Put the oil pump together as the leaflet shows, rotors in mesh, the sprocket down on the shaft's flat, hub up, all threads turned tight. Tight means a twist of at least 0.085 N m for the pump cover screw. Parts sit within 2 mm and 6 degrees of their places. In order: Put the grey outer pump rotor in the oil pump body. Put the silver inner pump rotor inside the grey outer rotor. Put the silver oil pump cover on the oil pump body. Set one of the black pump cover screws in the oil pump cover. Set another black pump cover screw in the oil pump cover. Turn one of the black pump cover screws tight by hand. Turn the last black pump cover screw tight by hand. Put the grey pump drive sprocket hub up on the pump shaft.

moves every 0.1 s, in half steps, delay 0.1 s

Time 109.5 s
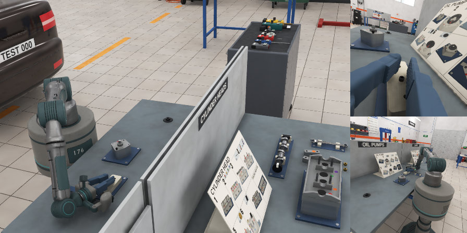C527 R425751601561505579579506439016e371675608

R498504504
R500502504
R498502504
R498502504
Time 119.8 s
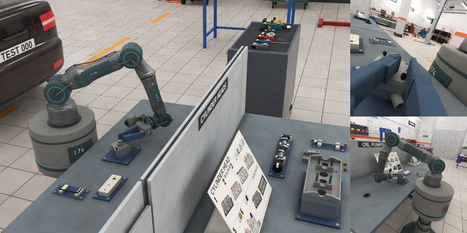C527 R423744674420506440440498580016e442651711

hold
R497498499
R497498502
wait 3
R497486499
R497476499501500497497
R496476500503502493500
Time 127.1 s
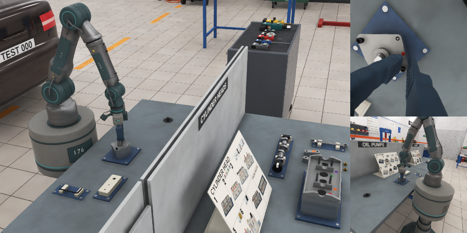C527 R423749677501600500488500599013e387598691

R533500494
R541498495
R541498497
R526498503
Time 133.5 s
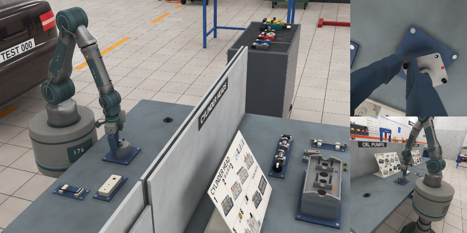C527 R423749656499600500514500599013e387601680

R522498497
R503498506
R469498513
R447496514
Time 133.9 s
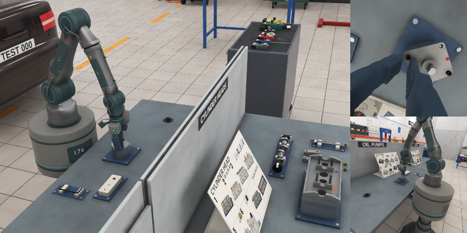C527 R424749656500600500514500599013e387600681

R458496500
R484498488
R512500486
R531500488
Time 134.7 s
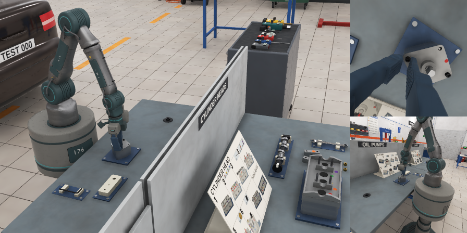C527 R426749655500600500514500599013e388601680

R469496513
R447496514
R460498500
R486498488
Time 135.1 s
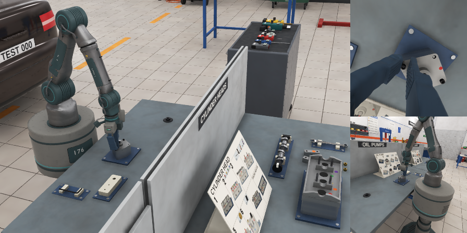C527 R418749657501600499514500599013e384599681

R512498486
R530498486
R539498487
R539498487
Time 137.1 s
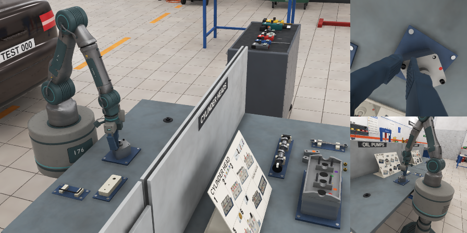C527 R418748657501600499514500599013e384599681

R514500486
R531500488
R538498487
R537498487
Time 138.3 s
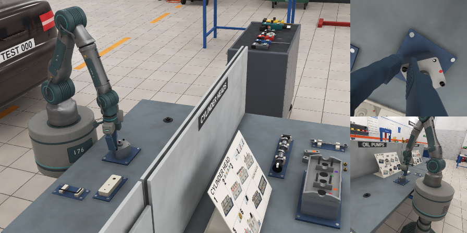C527 R419749656500600501514499599013e384600680

R522498473
R524498470
hold
hold
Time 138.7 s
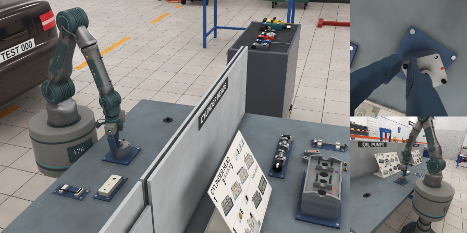C527 R421749656498600502513498599013e386601679

hold
R509496481
R505496489
R502496498
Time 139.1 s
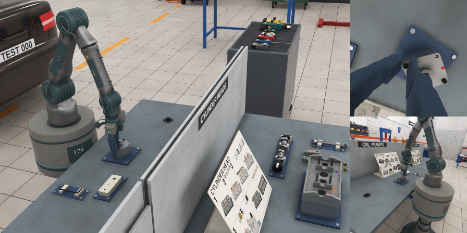C527 R421749656499600502514498599013e386600679

R499496504
R491496507
R483496507
R484498498
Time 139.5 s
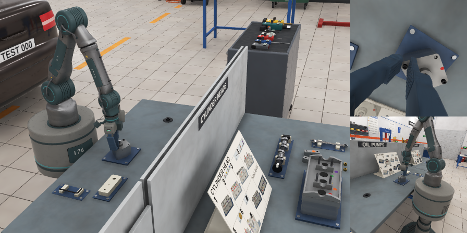C527 R419749657500600500514500599013e384599681

R492498489
R512498488
R528498486
R538498485
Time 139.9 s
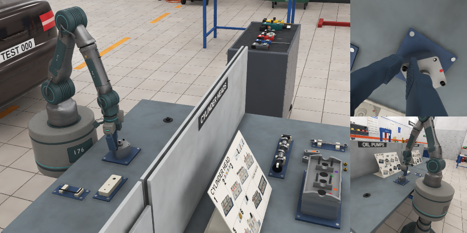C527 R420749656500600500514500599013e385600680

R540498486
R528498496
R507498505
R471496512
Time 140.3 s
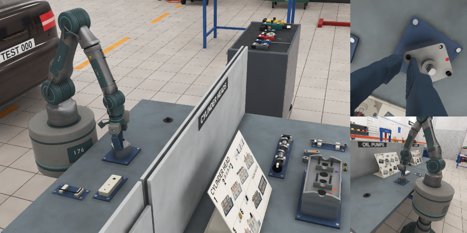C527 R426749655500600500514500599013e388601680

R447496512
R461496498
R491498483
R511500480
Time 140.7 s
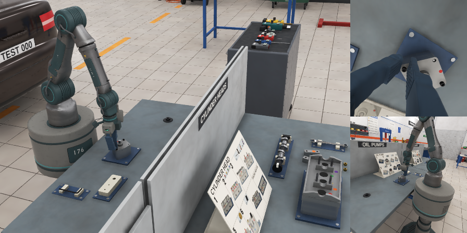C527 R419748656500600500514500599013e384599680

R519500475
R522498473
R524498470
hold
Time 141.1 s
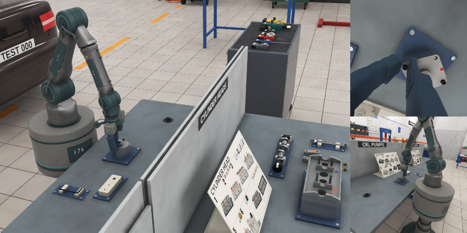C527 R420749656499600502513498599013e386601679

hold
hold
R518496467494518497500
R521496463494534497500
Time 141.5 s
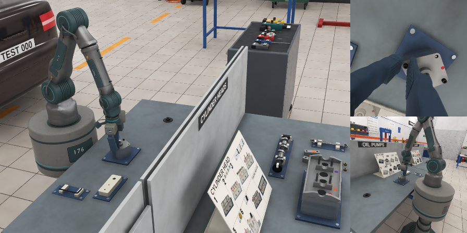C527 R421749656498600503518498598013e386601678

R519496462493540495500
R515496461491540496500
R511496463491540497500
R509496464490538496500
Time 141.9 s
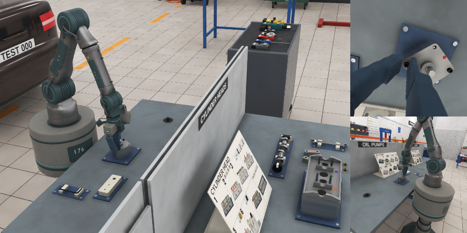C527 R422749656498600503545498589013e387601678

R503498465491524496500
hold
hold
R500496467491516501500
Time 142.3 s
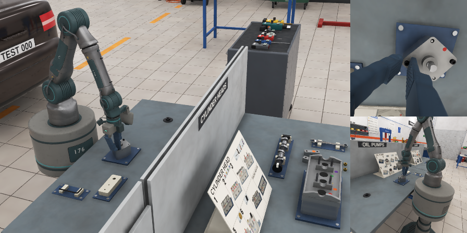C527 R423749655500600503554497584013e386601678

R498496468491530501500
R497496468492522499500
R496498467492508499500
hold
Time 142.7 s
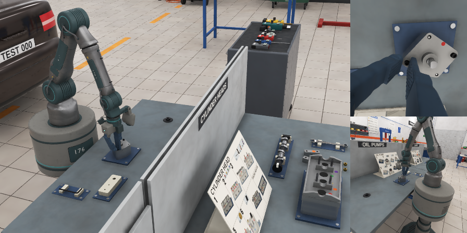C527 R423749655501600503566497575013e386601678

hold
R492498470491516502500
R492498470491530502500
R491498470493522501500
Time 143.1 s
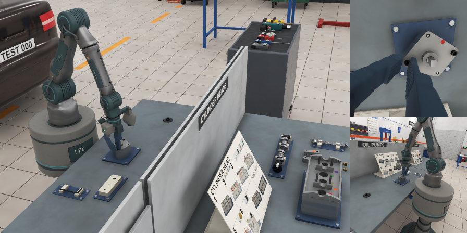C527 R423749655501600503574497568013e386601678

hold
hold
R490498481
R493498486
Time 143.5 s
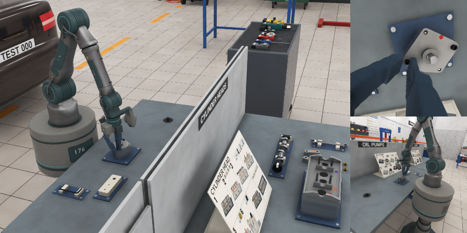C527 R423749655501600503576497565013e386601678

R498498496
R502494501493500502518
R500484503
R502470507496498502500
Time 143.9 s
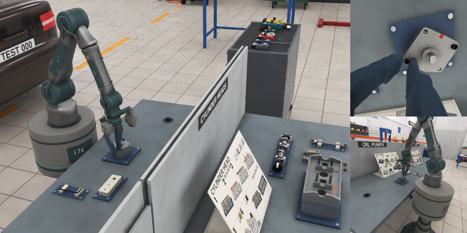C527 R424748654501600501576499565031e385600680

R510462522499488502500
R520464541500478500500
R531476558503470497500
R537486568504466496500
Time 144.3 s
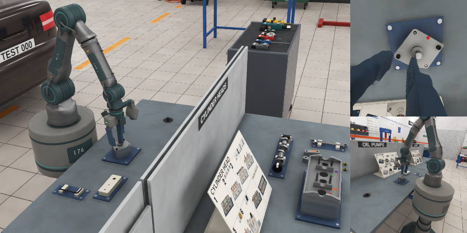C527 R428741663501600501566499575031e382597687

R538496570506462498500
R538500572506462498500
R536500572505462497500
R536500572505462497500
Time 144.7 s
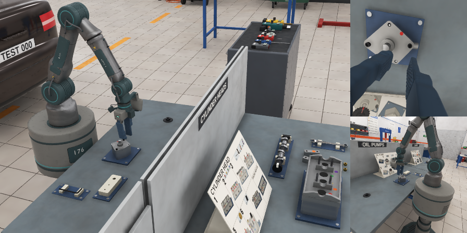C527 R436741678502600504543496590031e386597693

R536500571507462497500
R537502572507462497500
R537502572508462498500
R535502572508462500500
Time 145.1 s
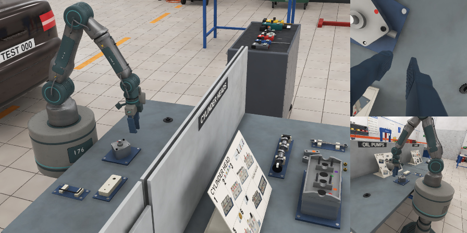C527 R445741693502600508515492598031e391599698

R536500571508462501500
R536500571506462499500
R535500571506462498500
R534502570508462500500
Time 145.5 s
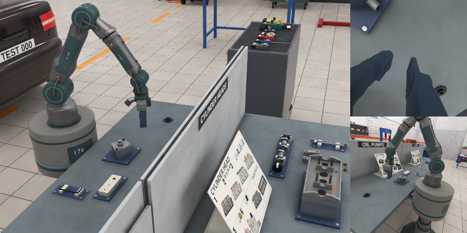C527 R453742709499599511487489599031e397602704

R535502571508462501500
R537500571506462501500
R535500570506462500500
R535500570506462500500
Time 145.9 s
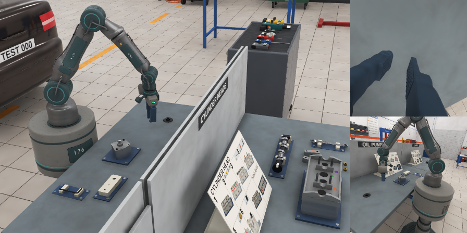C527 R461742724494599514460485590031e404606710

R535500570505462502500
R535500571505462503500
R533502568505462503500
R532504568506462502500
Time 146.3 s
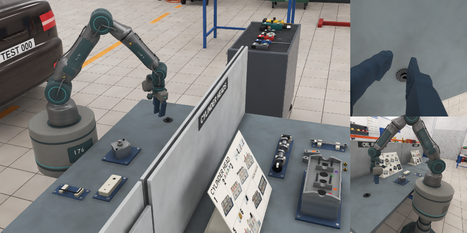C527 R469743739487598514436481575031e411612718

R532512567506462502500
R532524562504464504500
R525540550504464505500
R516550538505464504500
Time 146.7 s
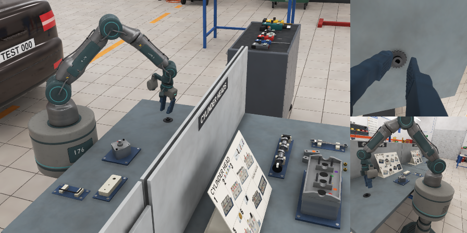C527 R476748752480597512419476553031e421622725

R506542520504470502500
R499530507503478501500
R498512501502488499500
hold
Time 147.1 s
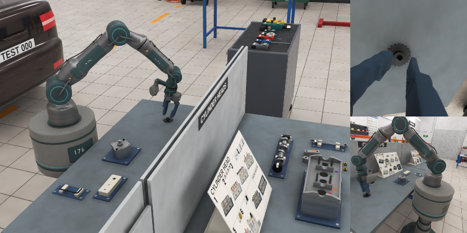C527 R477756755476597511411474538031e425629728

hold
R497498499
R497498499500498500500
R497498499500492500500
R495496498500484500500
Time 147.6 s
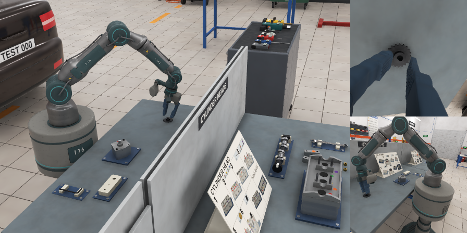C527 R477756755476597511411474537031e425629728

R494496496498476501500
R494496496498472501500
R495496497499474498500
R495496497500480498500
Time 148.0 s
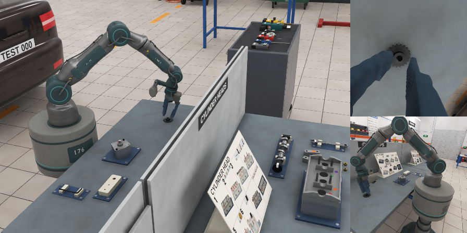C527 R476756754474597505406474520031e425629730

R495496497500488500500
hold
hold
hold
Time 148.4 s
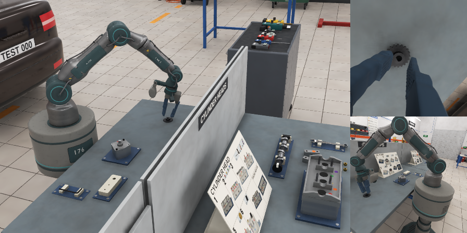C527 R476755753474597504404474513031e425629730

R498506500
R498514502
R500522502
R500522500
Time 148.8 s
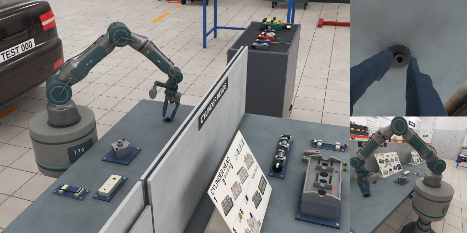C527 R476759754474597503404474513031e427631731

R498518500
R498510500
hold
hold
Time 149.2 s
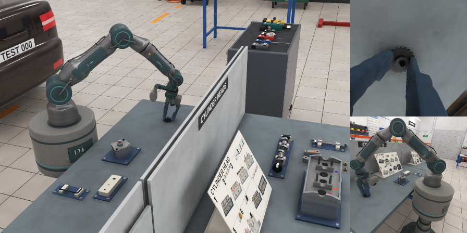C527 R477761754475597504404474513031e428633731

R496500499500502500470
hold
hold
hold
hold
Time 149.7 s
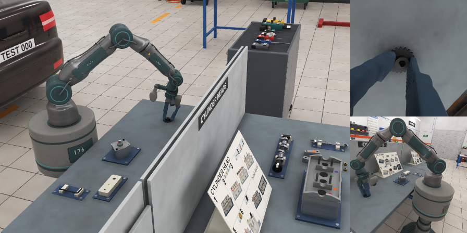C527 R477761754474597504404474514025e428633731

hold
hold
hold
R498486500
R495472497
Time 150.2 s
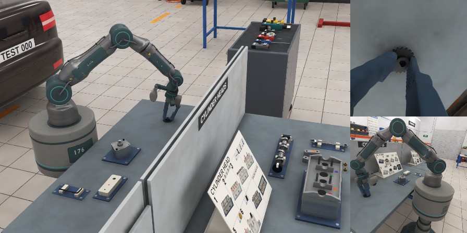C527 R477761754474597504404474514024e428633731

R488458486498510500500
R480458473498524500500
R478466465500530498500
R484482477500520500500
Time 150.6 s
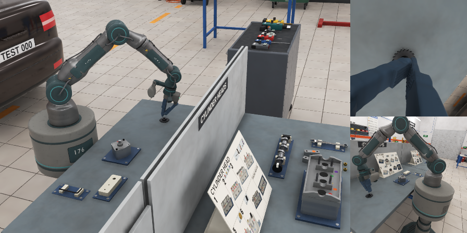C527 R474753749476597507407475527000e423625726

R494492493500508500500
hold
hold
hold
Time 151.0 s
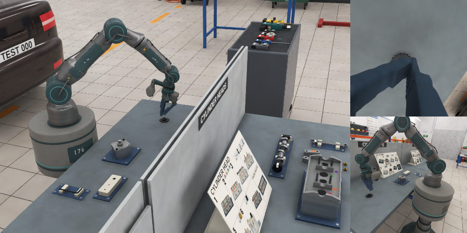C527 R473753748476597508408474531000e423624725

R493504511500490500531
R489510523500480500500
R487512527500476500500
R488508524500476500500
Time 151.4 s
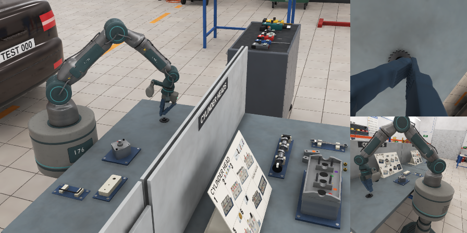C527 R472755752475597505405474520000e423626729

R490504512
R495500505502496500500
hold
R498496498500500500500
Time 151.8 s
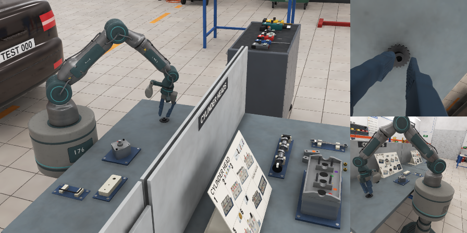C527 R471756753474597504404474514031e423627730

hold
hold
hold
R498506500
R498516502
